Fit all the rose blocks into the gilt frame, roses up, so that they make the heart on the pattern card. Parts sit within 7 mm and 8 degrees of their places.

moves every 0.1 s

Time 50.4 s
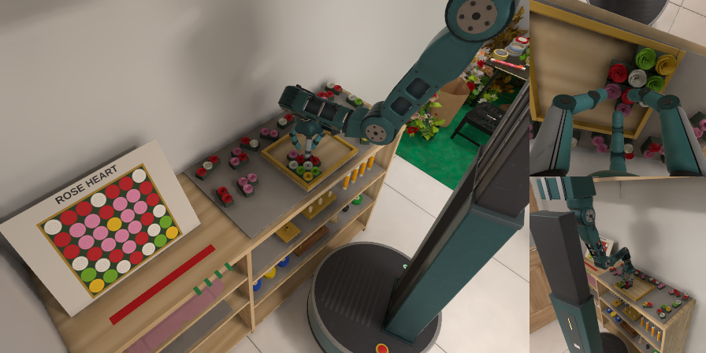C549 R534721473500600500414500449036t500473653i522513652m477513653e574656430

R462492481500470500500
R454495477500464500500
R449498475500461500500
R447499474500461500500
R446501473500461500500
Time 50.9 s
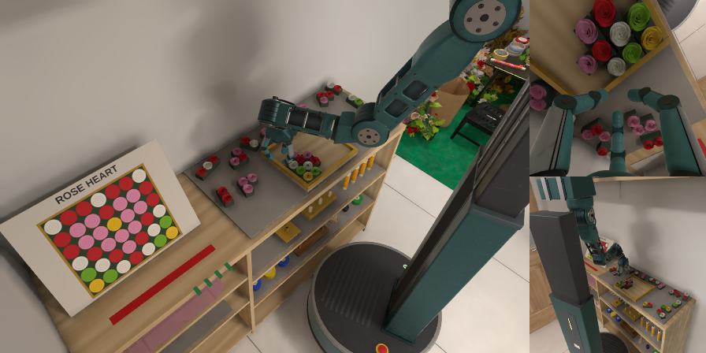C549 R513719463501600500454501411036t500474653i522513652m477513653e565653426

R445503472500461501500
R448504474499464501500
R454505477499468501500
R464504482500476501500
R477503488500484501500
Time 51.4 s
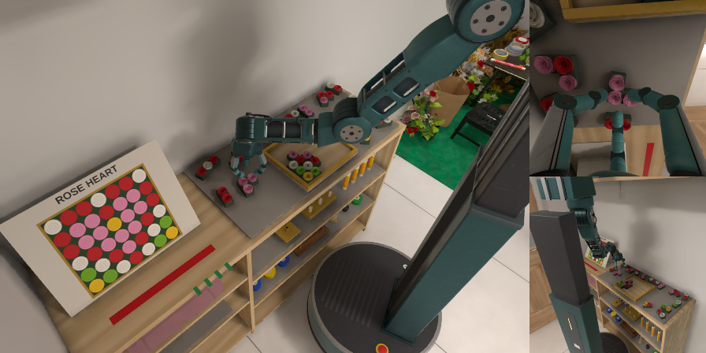C549 R485721448501600501520500402036t500474653i522513652m477513653e551647422

R488501494499492501500
hold
R499500500
hold
R500500500
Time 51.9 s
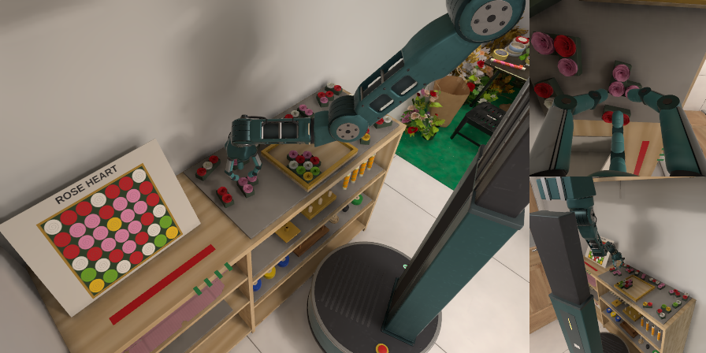C549 R482721447500600500527500404036t500474653i522513652m477513653e550646422

hold
hold
R500509502
R499518503
R499522502
R499520501
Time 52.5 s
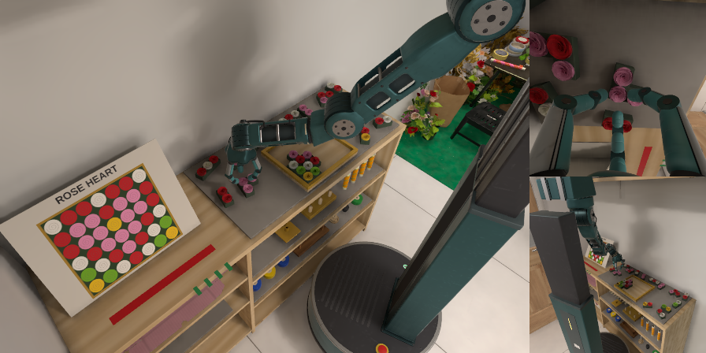C549 R482727447500600500527500404036t500474653i522513652m477513653e546643423

R500515500
R500509500
hold
hold
hold
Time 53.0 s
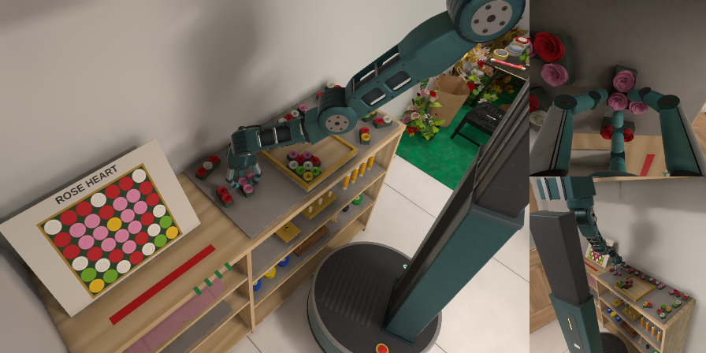C549 R482732447500600500526500404036t500474653i522513652m477513653e543641423

Rt500505500i497498501m505497500
hold
Rt500505500m505497500
Rt500505500i495497500
Rt500500499i495497499m501499499
Rt500504498i494497497m507496497
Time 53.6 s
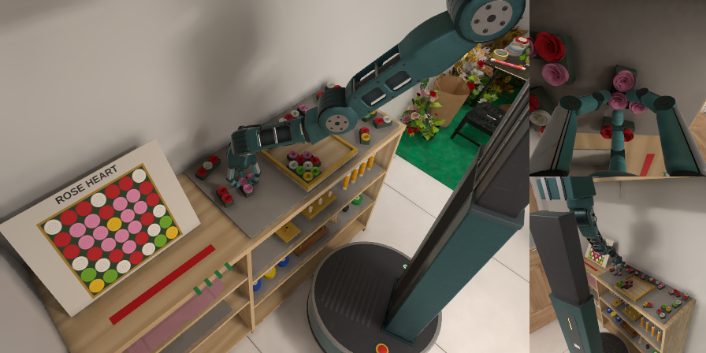C549 R482731447500600500527500404028t500478653i520511653m480511653e543641423

Rt500510495i487493493m515492492
Rt500516493i481489489m522488488
R500501500t500512495i486492493m516490492
R500502500i486492493
R500500500t500512495i485491493m517490492
R500495500t500513494i483490491m519489490
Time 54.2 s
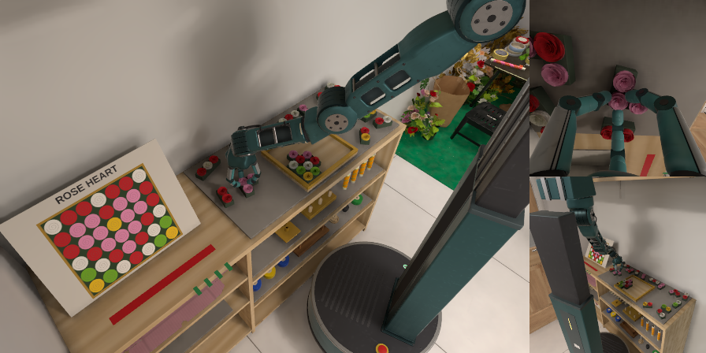C549 R482732447500600500526500404025t500480652i519511652m482511652e542640423

R500487501t500512495i485491493m517490492
R500477500t500511495i486492493m516491492
R503472502500502500500
R507471506500506500500t500512495i485491492m517490491
R515476514500512500500t500513494i483490491m519489490
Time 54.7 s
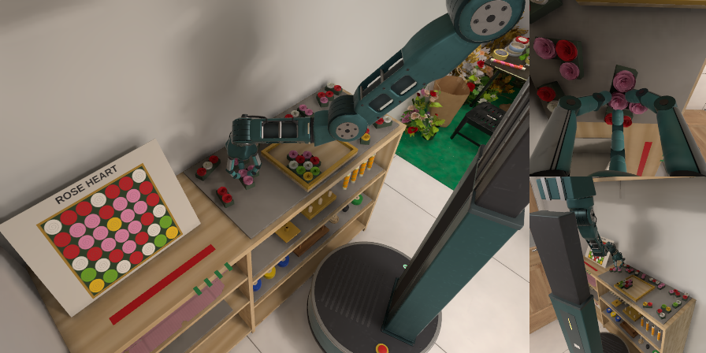C549 R483720449500600500523500403025t500480652i519511652m482511653e550646422

R523483522500520500500t500515493i481489490m521488488
R532489530500527499500t500516493i480489489
R539493536500534499500
R543496539500537500500m521487488
R544499539500538500500
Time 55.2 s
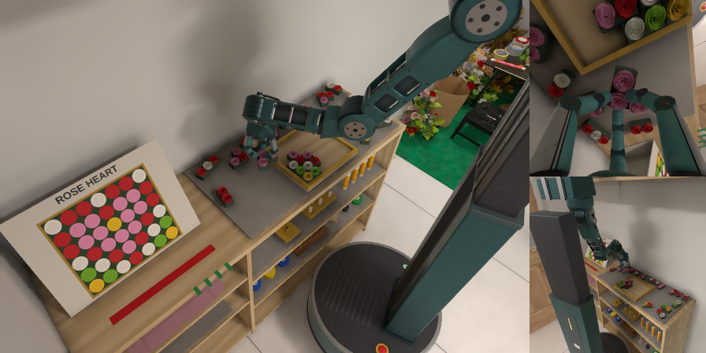C549 R500714464499600500472500404025t500481652i519511652m482511653e558650428

R543502539500538499500
R542505539500539499500
R538506536500536499500
R533507531500531499500
R525505523501523499500
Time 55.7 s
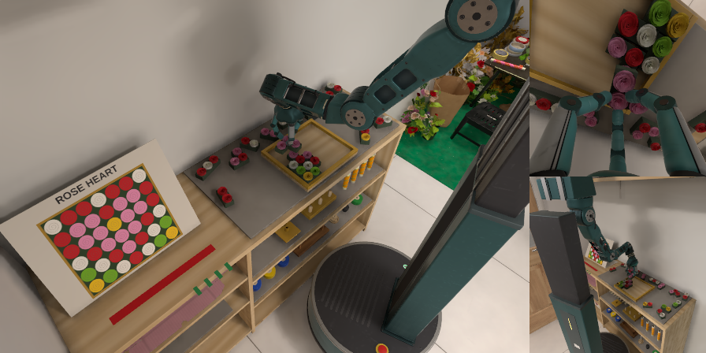C549 R519716482499600500423499437025t500481652i519511652m482511653e562649438

R517503515501515499500
R509502508500508499500
hold
hold
hold
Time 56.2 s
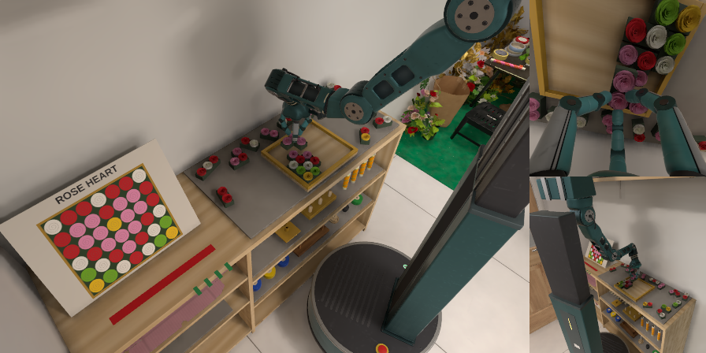C549 R525718488500600500412500453025t500481652i519511652m482511653e562648441

R500499500
hold
hold
hold
R500504502500501500500
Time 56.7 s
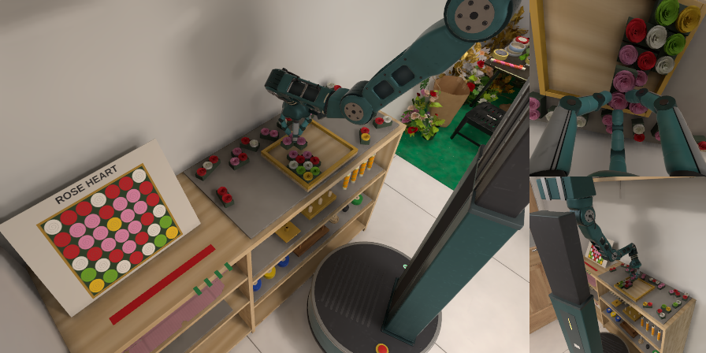C549 R525718488500600500412500453025t500481652i519511652m482511653e562649441

R499507504
R499511503500501500500
R500513502
R500514500
R500514500
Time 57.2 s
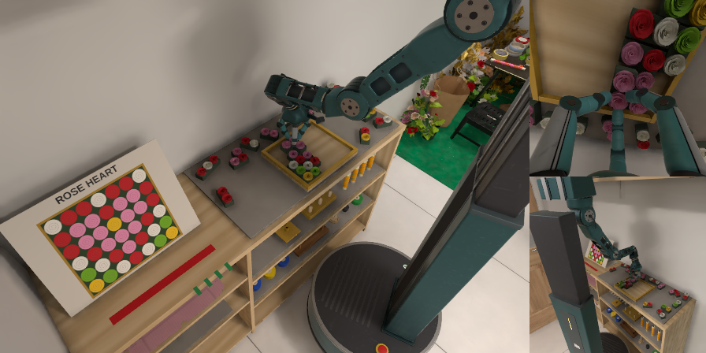C549 R525724489501600500411500454025t500481652i519511652m482511653e560647443

R500513498
R500510496
R500507497
R500505499
hold
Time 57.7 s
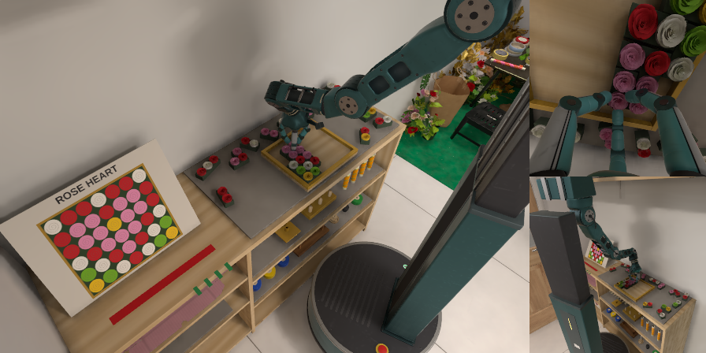C549 R525728488500600500411500454025t500481652i519511652m482511653e558646444

hold
hold
Rt500512495i484492493m517490491
R500499499t500504499i495497498m506497498
Rt500499500i501500500m499500500
Rt500499500m499501500
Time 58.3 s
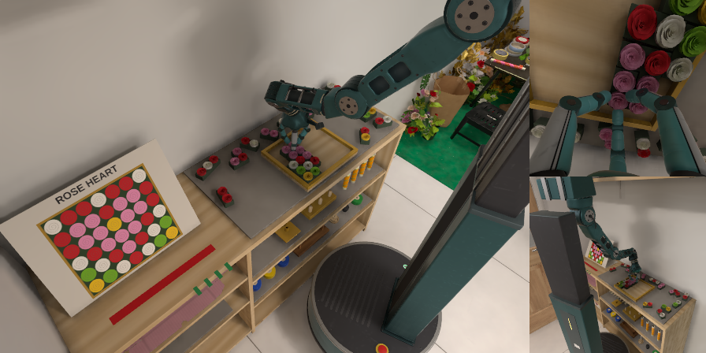C549 R525728488500600500411500454026t500480653i519511652m481511653e559646444

Rt500498500i501501500m499501500
R500499500t500498499i502501499m499501499
R500493500t500497499i503502499m497501499
R501487501
R507484502500501500500t500498500i501501500
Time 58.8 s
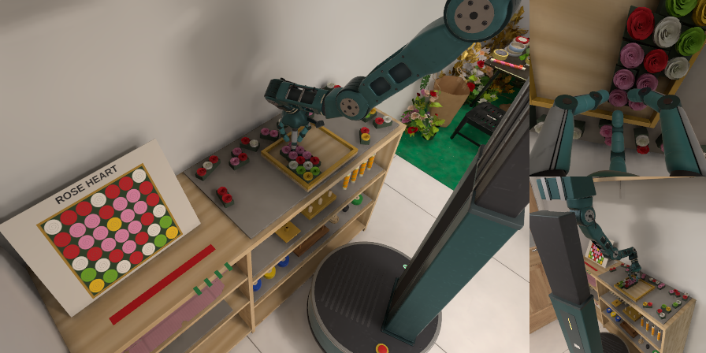C549 R525726488500600500411500454034t500476652i523513652m478513652e560647443

R516483503t500498501i500500501
R530486506500502500500
R544490509500503500500
R555494512500505500500
R561497513500506500500
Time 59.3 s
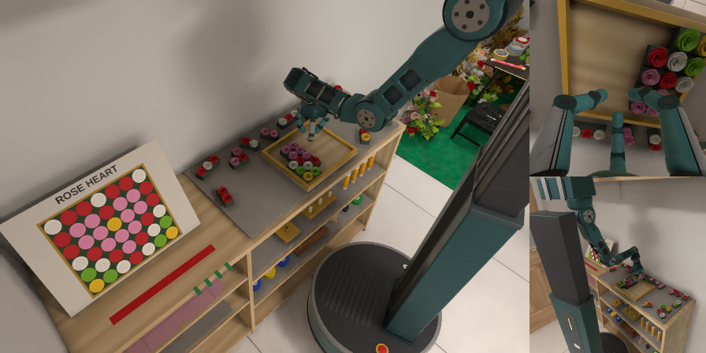C549 R543719492500600500409500459036t500474653i523513652m477513652e573654439

R564499514500507500500
R564501513500508499500
R564503513500509499500
R563504513501509499500
R557504511501509499500
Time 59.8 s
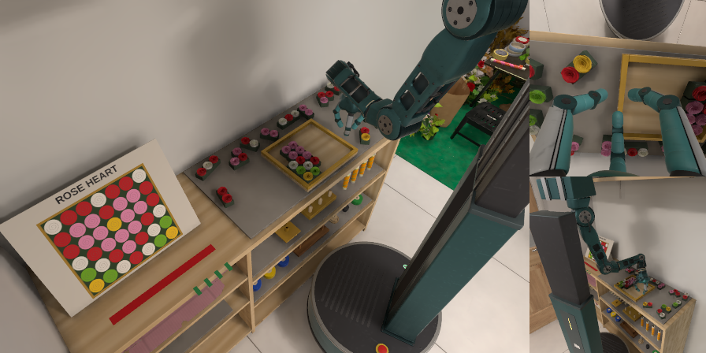C549 R576720499500600500404500472036t500474653i523513652m477513652e588657435

R549504509501508499500
R535504506500505499500
R522503503500503499500
R509501502
hold
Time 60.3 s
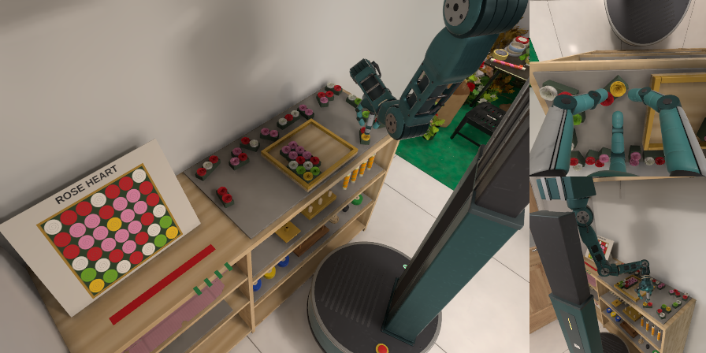C549 R593721502500600500402500481036t500474653i523513652m477513652e592658435

hold
hold
R500500500
hold
hold
R500509499500502500500
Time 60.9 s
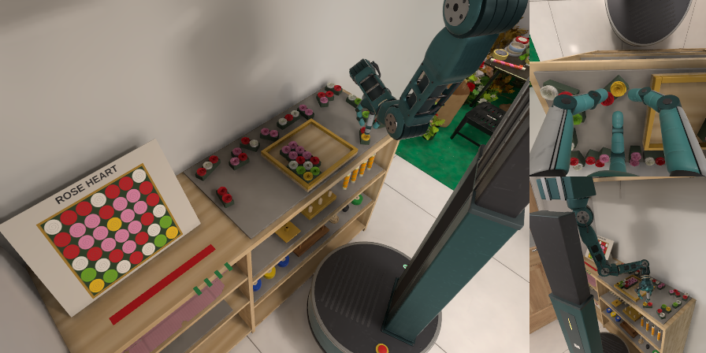C549 R593722502501600500402501481036t500474653i523513652m477513652e592658435

R501518498500504500500
R501522499500504501500
R500520500
R499515500
R500509500
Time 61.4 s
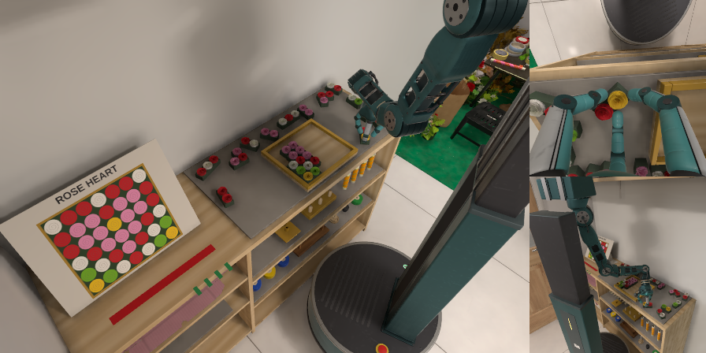C549 R593731501500600500401500485036t500474653i523513652m477513652e591657437

hold
R500501500
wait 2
Rt500503500i498499500m501499501
Rt500506500i496498500m503498501
Ri496497500
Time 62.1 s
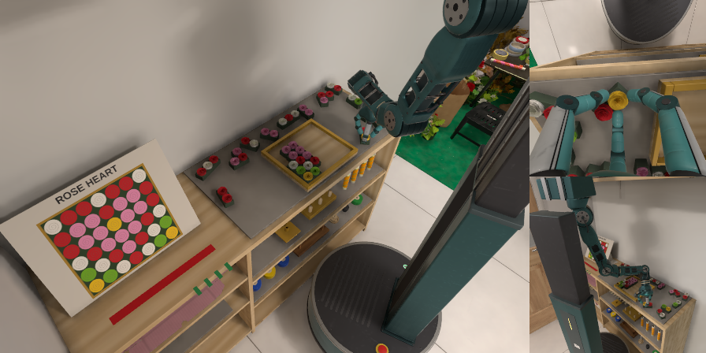C549 R593732502500600500401500485033t500476653i522512653m478513652e591657437

Rt500506500i496497500m504498500
Rt500500499i499500500m505497500
Rm505497500
Rt500504499i497498499m502499499
Rt500511497i489494496m508495496
Rt500517494i482489491m515491492
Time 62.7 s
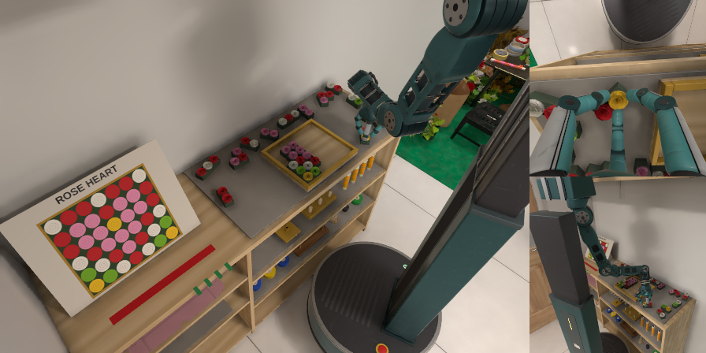C549 R593731502500600500401500485028t500478653i520511653m481511653e591657437

Rt500520491i478487487m520488488
Rt500519491
Ri479488488
hold
R500498500
R500492499
R500482500
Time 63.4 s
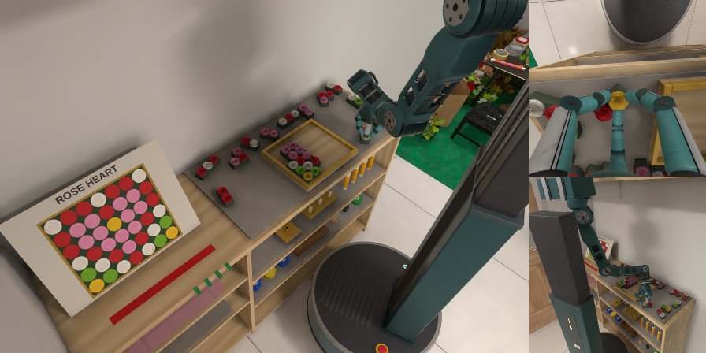C549 R593731501500600500401500485025t500479653i518511652m482510652e591657436

R499474500
R494471500500498500500
R488473498500494499500
R477479496500489499500
R466485494500485500500
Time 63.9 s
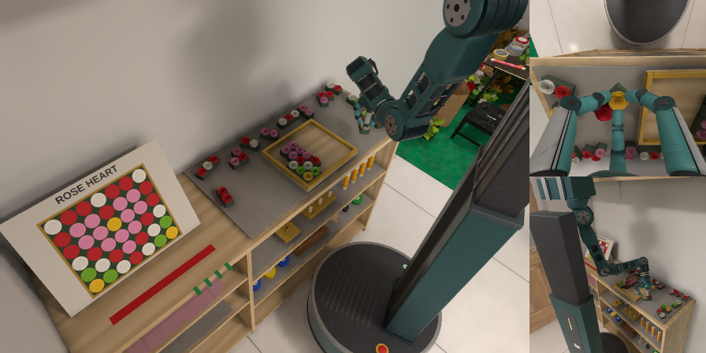C549 R588717501500600501403501477025t500479653i518511652m482510652e591658434

R454491492499480500500
R447495489499476500500
R444498486500475501500
R445500484500475501500
R446503484500475501500
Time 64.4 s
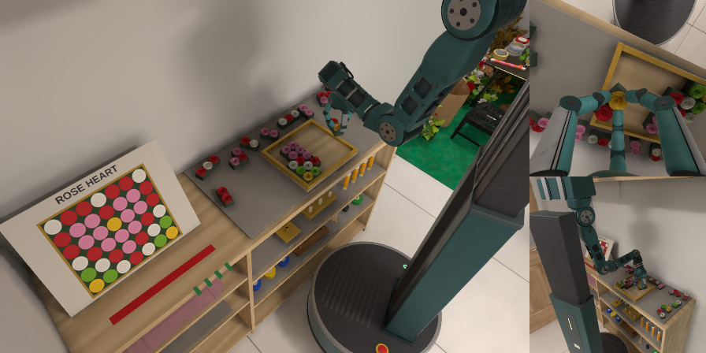C549 R561715494501600500420501440025t500479653i518511652m482510652e586658430

R446505485500476501500
R452507487500479501500
R461507489500484501500i480487488m519489489
R473505492500489501500i480487488
R484503495499493501500i480487488
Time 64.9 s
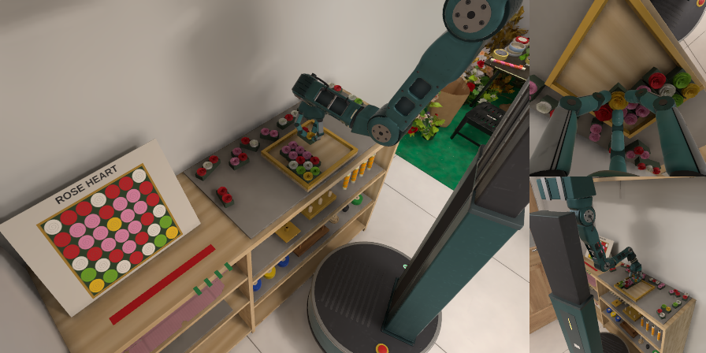C549 R540717488501600501443501418025t500479653i518511652m482510652e579657430

R494501498i480487488
R498500500i480487488
Ri480487488
Ri480487488
Ri480487488
Ri480486488
Ri480486488
Ri480486488
Ri480486488
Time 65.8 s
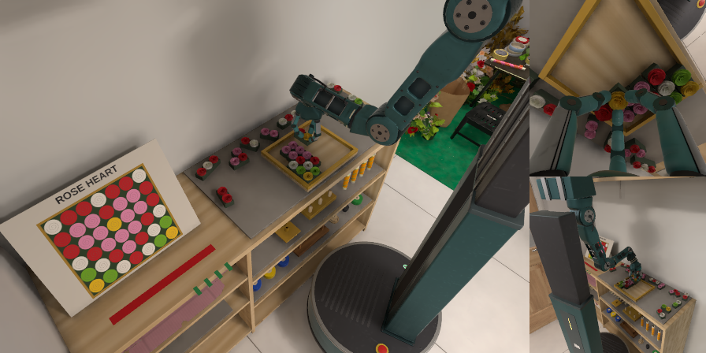C549 R537718487500600500447500415025t500479653i518511652m482510652e579657431

R501503501i480486488
R502507502i480486488
R502511502i480486488
R501513501501500500500i480486488
R500514500i480486488
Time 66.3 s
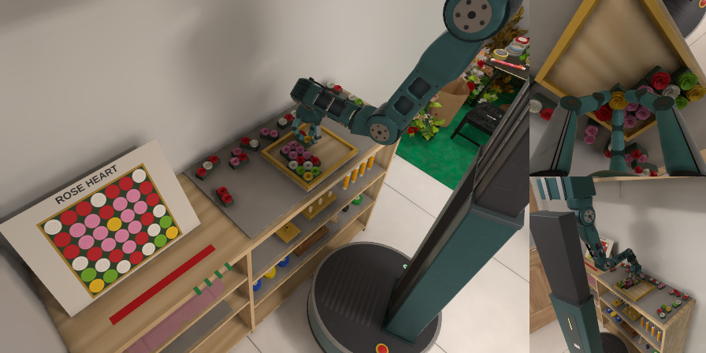C549 R538722488500600500447500415025t500479653i518511652m482510652e579657431

R499514499i480486488
R499512499i480486488
R499510499i480486488
R499508500i480486488
R499505500i481486488
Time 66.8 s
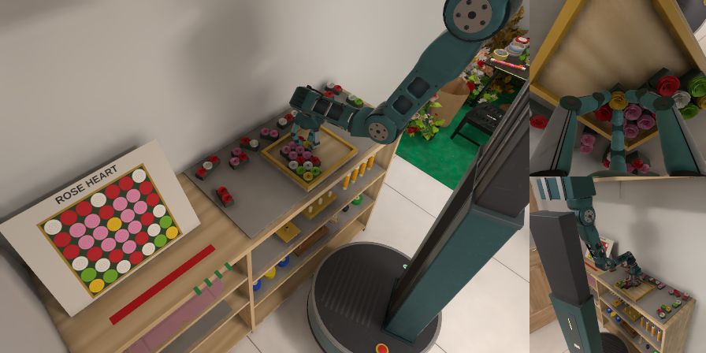C549 R537728488500600500447500415025t500479653i518511652m482510652e578656431

R500503500i481486488
Ri480486488m518488490
Ri480486488m518488490
Ri481486488m518488490
Rt500514494i485489492m514491493
R500500500t500505498i495496498m505497498
R500499500t500499500i501500500m499500500
Rt500499500
Rt500498500i501501500m499501500
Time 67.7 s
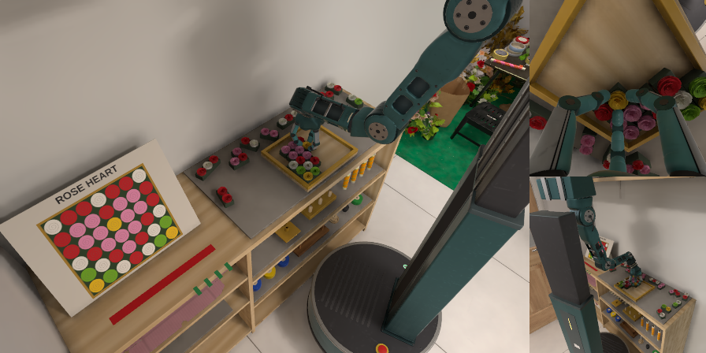C549 R537728488500600500447500415029t500477653i520512653m480511652e578656432

Rt500498500i502501500m498501500
R500498500t500497500i503502500m497502500
R500493500t500497499m496502499
R499487499i501501500m498501500
R495481496500498500500
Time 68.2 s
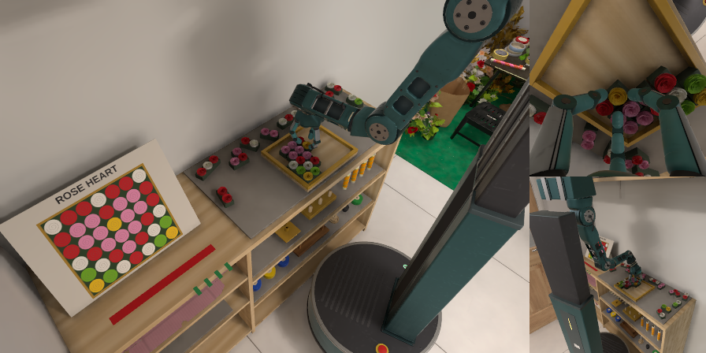C549 R537725487500600501447500415036t500473652i523513653m477513652e578657431

R489476492500495500500
R478472484500490500500
R467470477499486500500
R459469472499483500500
R454468469500482500500
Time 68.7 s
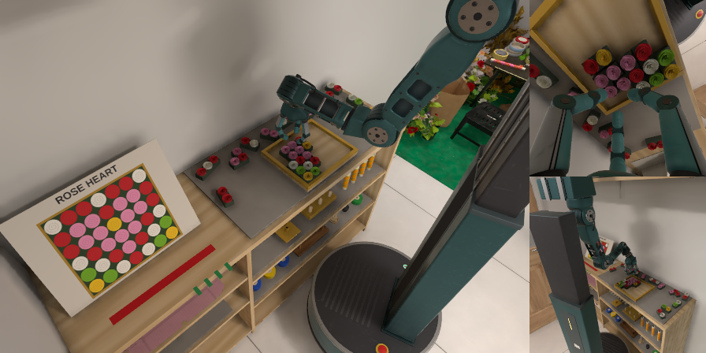C549 R522709477500600501467500406037t500473652i523513653m477513652e575656429

R452469467500482500500
R452469466499482500500
R452470466499483500500
R452470466499483500500
R452471466499484500500
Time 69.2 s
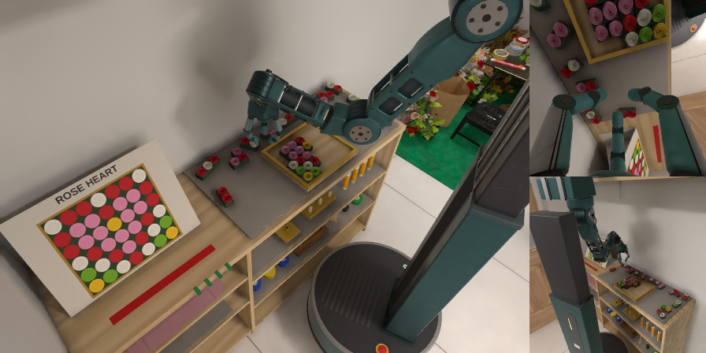C549 R496693459500600501498501400037t500473652i523513653m477513652e560651426

R451472466500485500500
R451472466500486500500
R451473466499486501500
R455476469499488501500
R462479473500490501500
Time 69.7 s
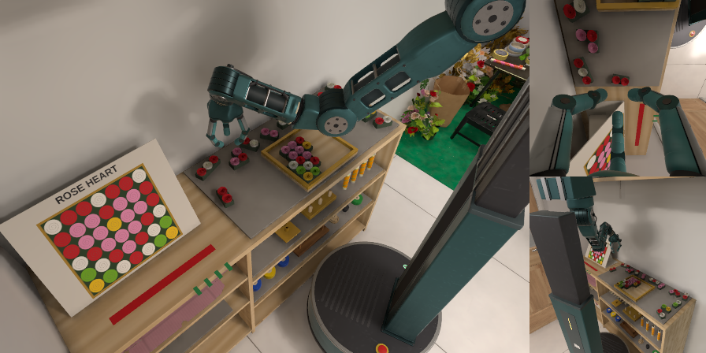C549 R472680441500600500522500403037t500473652i523513653m477513652e541640420

R473485481500493500500
R484491488500496500500
R493496495
hold
hold
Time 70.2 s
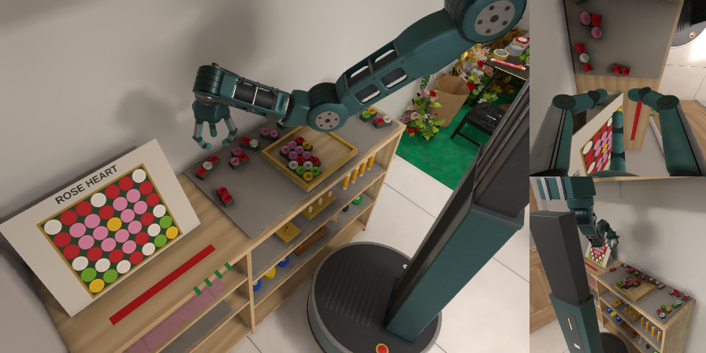C549 R466676437500600501527501404037t500473652i523513653m477513652e535634418

hold
hold
R500503500
R500508500e500509501
R500515500e500516501
R500520500e500521501
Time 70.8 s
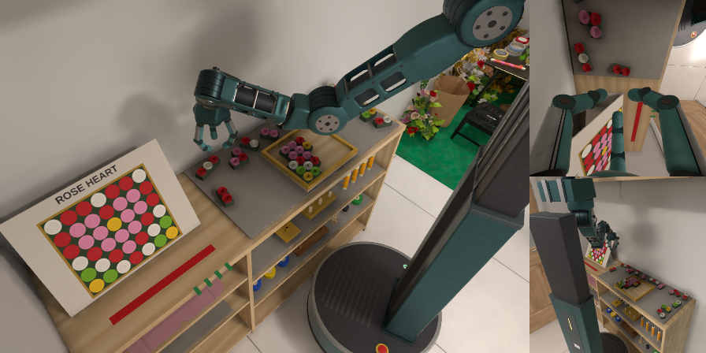C549 R466680437500600501527500404037t500473652i523513653m477513652e535637418

R499524500e501522500
R500527500e501524500
R500526500e501524500
R500525500e501524501
R500523500e501524501
